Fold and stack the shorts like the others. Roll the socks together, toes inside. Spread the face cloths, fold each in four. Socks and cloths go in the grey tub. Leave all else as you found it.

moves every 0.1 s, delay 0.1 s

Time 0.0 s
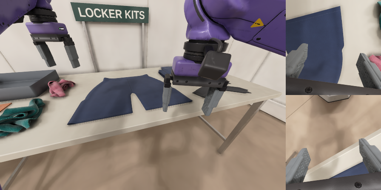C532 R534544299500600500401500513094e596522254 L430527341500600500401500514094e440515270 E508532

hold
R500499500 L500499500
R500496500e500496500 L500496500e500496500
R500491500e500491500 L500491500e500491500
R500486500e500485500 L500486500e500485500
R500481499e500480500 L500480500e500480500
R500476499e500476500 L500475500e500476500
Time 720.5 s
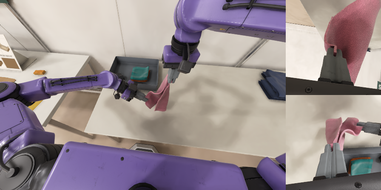C557 R533574313500600500400500494003e602518265 L510614315583553483520500598003e389570290 E507557

R498502496498483499500 L483490498500499510500
R497503495498483499500 L482490497500499510500
R497503494498482499500 L480489497501499510500
R496503494498482499500 L480488496501499510500
R496503493498482499500 L479488496500499511500
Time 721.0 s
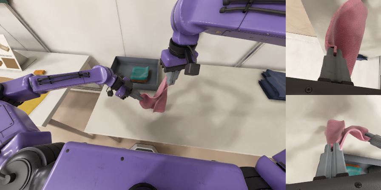C557 R532575311502600497405501470003e602521268 L503610314575564484519502598003e386564285 E507557

R496503493498482499500 L479488495500499511500
R496504493498482499500e500506509 L478488495500500511500
R495504493498482499500 L477487495500500510500
R495505493498483499500 L477487495500500510500
R494505492498483499500 L477487494500499510500
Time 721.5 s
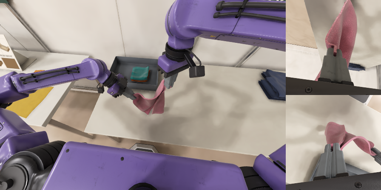C557 R530577308504600495415501447003e601523271 L493605313565575485517504598003e383561280 E507557

R494505492498483499500 L477487493500499511500
R494505491498482499500 L476487493500499511500
R494505492498482499500 L476488493500500511500
R494505492497482499500e497507509 L477488494500500511500
R494505491496483499500 L477488493499500512500
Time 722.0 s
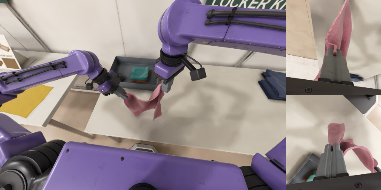C557 R528579305507600494431500427003e600524274 L484600310553584486516506599003e381559276 E507557

R493505490494483500500 L476487493498500513500
R492506490493484500500 L474486492496501514500
R491507489492484501500 L473485491496501514500
R490508488492484500500 L472484490495502514500e501495500
R490508487492484500500 L472485490496501515500e502493500
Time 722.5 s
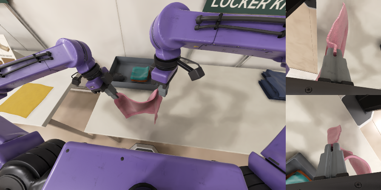C557 R525581301510599487450494414003e597527278 L473594307537591484514512598003e381556274 E507557

R489507487492484500500 L472485489495501515500
R489507487492485501500 L474486489496502515500
R490507487492485501500e489509513 L475487488495502515500
R491507487492485501500e490510513 L478490488495502515500
R491506487491485501500 L480492488495501514500
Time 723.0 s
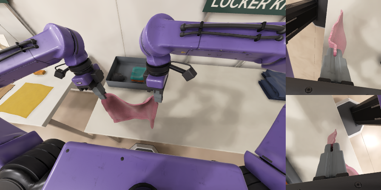C557 R521584296513597479470483406003e593529283 L462588302518596478513520597003e382553273 E507557

R493505487491487501500 L484495488495501512500
R493505487491490501500 L487497488494501510500
R494504486492493501500 L489499487493502507500
R495503486492496501500 L490500486492502506500
R495503485492497501500 L491501486492501504500
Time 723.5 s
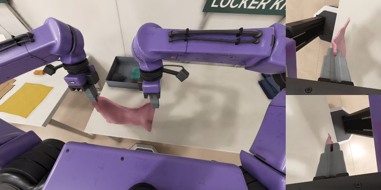C557 R517587290516594469485472405003e590532286 L456587297503595470511529595003e382550273 E507557

R495503486491498501500 L491501486492501504500
R496503486491498501500 L492501487492501503500
R496502488491498501500 L493501489492501504500
R497502490491498502500 L495501491492501504500
R498501493492498502500e499509506 L497501493492501504500
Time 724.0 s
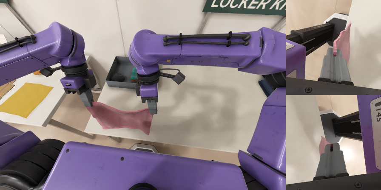C557 R516588285516590459488460409003e588533288 L452587292498592460511540591003e382550272 E507557

R499501496494499501500 L499501495
R500500498
L500500499
hold
hold
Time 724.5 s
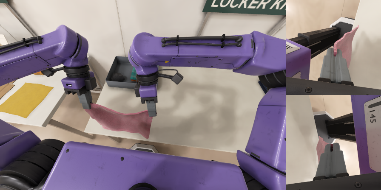C557 R515588283516587453490455412003e588535289 L452587290495589455510545589003e383549273 E507557

hold
hold
hold
hold
hold
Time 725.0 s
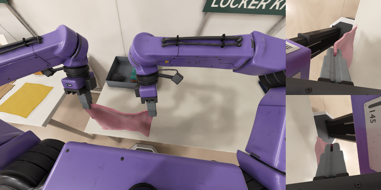C557 R515588283516587454490455411003e588535289 L452587290495589455510545589003e383549273 E507557

hold
hold
hold
hold
hold
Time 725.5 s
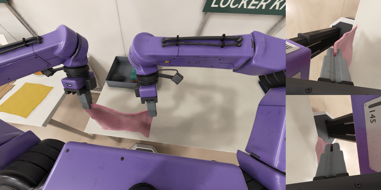C557 R515588283516587454490455411003e588535289 L452587290495589455510545589003e383549273 E507557

hold
hold
hold
hold
hold
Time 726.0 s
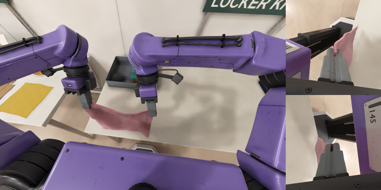C557 R515588283516587454490455411003e588535289 L452587290495589455510545589003e383549273 E507557

hold
hold
hold
hold
hold
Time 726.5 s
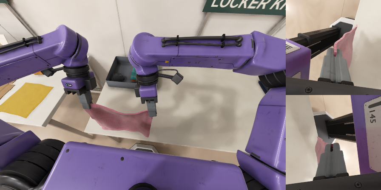C557 R515588283516587454490455411003e588535289 L452587290495589455510545589003e383549273 E507557

hold
hold
hold
hold
hold
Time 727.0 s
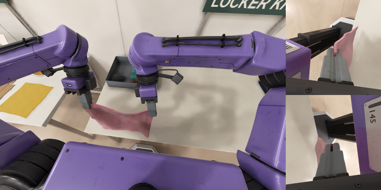C557 R515588283516587454490455411003e588535289 L452587290495589455510545589003e383549273 E507557

hold
hold
hold
hold
hold
R500500497498500501500 L498501497497500500500
